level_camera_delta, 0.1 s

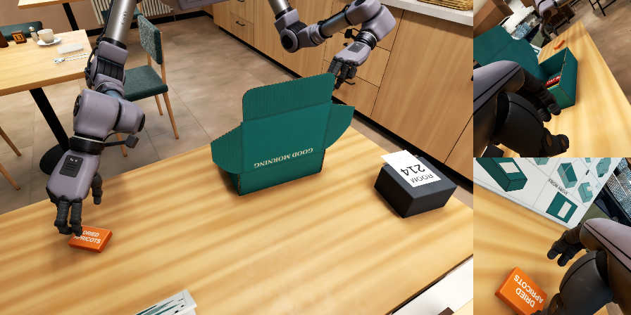R -341 479 382, -22 97 -7, -14 -10 -98, 72, tips 15 3 124, 24 90 125, 5 90 125, -11 40 66, -27 38 59. L 292 434 835, -23 95 -20, 72 31 62, 26, tips 15 -26 125, 22 -67 125, 5 -67 126, -11 -40 66, -27 -38 59. Base. Camera 567, -3 66 75, 100 4 0

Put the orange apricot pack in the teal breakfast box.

R485510490500509500499t500500500i500499500r500500499l500500500 L500500500500500500501t500500500i500500500r500500500l500500500 B500500500
